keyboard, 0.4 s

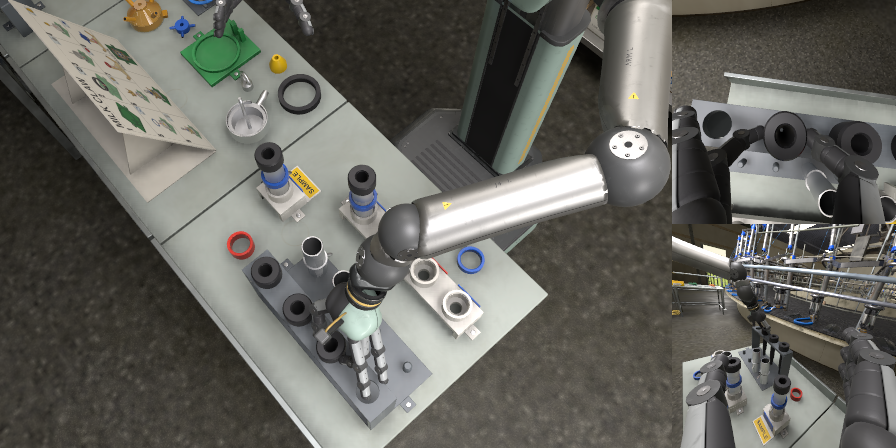R -173 858 712, 3 7 -100, -98 -21 -5, 126, tips 0 -75 145, 23 74 147, 0 74 147, -23 74 147. L -66 1054 206, -36 87 -34, -69 0 72, 41, tips 0 31 144, 23 -96 135, 0 -28 145, -23 -96 135. Base. Camera 1256, -5 93 37, 100 6 0

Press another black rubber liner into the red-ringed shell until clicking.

L> r79 x21 thumb 0 -2 0 index 0 4 3 middle 0 1 0 ring 0 4 3
